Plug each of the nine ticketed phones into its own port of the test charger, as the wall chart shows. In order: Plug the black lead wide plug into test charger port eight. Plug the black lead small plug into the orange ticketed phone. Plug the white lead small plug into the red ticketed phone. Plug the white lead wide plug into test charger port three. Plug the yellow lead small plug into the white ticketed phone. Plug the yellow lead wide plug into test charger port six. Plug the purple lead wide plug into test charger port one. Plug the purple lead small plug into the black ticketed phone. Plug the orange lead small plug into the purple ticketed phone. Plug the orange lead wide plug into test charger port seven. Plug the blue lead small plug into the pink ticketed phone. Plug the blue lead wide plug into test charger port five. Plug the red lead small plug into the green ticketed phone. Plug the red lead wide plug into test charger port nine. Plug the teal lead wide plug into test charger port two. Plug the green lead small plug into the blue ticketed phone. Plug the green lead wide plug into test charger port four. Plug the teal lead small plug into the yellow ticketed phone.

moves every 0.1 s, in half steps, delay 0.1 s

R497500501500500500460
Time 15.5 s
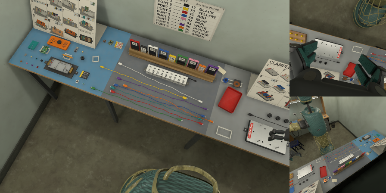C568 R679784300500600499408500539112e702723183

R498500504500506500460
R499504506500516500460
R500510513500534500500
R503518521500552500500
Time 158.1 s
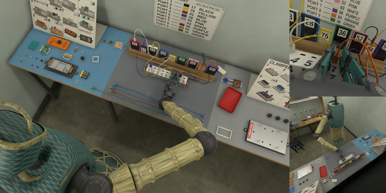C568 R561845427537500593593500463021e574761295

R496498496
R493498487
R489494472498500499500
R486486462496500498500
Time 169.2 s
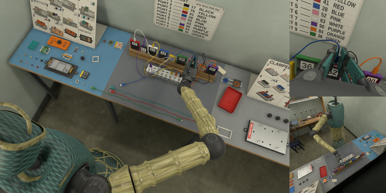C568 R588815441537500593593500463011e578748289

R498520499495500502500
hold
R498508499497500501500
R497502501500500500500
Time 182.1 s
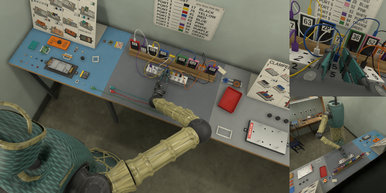C568 R544844429537501593593500463021e568756308

R480458445476498490500
R486446448465496485500
R491442446456494480500
R501448445452490480500e506364470
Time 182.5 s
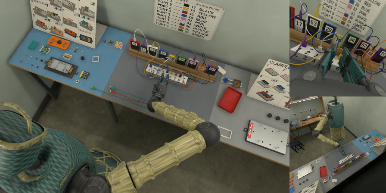C568 R541837419537511592593489465021e573741300

R517460439452488480500e498362468
R538478434451486482500
R553492430451484482500
R563502428451482482500
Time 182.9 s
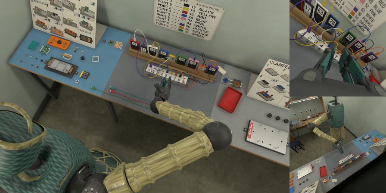C568 R544827404533541585591463483021e574713292

R566506426450480484500
R566506426451478487500e454382497
R568504427453476488540e443388516
R569504425452474489540
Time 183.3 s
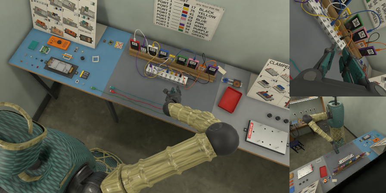C568 R558828387526565571586451513021e569690286

R569504425453472490540
R569504425454472493500
R569504425453470495500
R567506428454468497500
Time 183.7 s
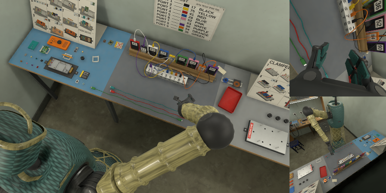C568 R573830371518584551576455547062e558672290

R564510429458466499500
R557522435459464502500
R550532440458464504500
R540540451460466505500
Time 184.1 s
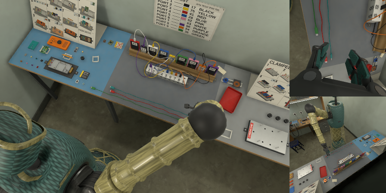C568 R587833355509596526559474576062e552669296

R530542462466468505500e506544541
R520534474475476505500
R513522482485486504500
R506510492493494501500
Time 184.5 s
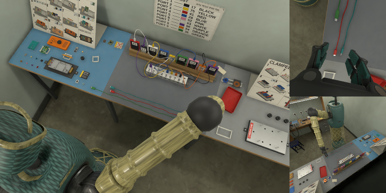C568 R594841346501600503540497592062e553677304

hold
hold
hold
hold
